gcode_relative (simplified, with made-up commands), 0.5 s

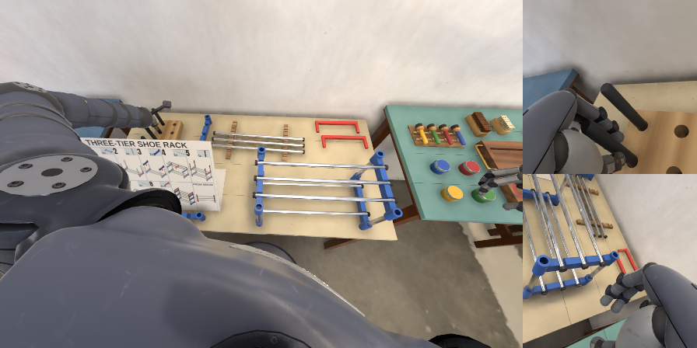R 470 -400 343, 0 0 -100, 42 91 0, 36, tips 15 21 124, 24 72 126, 6 72 125, -10 40 66, -21 39 60. L 435 714 83, 11 12 -99, -41 -90 -16, 8, tips 14 -34 125, 24 -57 126, 6 -57 125, -10 -40 63, -21 -39 57. Base. Head 25 63. Camera 107 27 751, 41 19 -89, 42 -91 0

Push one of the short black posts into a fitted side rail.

T1 G91 G1 X0.0 Y0.0 Z0.0 A0.0 B0.0 C0.0 S35.9
T2 G91 G1 X0.0 Y-0.1 Z11.0 A0.0 B0.0 C0.0 S0.0
T2 M100 (ring) 0.1 0.1 -4.4
T2 M100 (little) 0.0 -1.0 -3.9
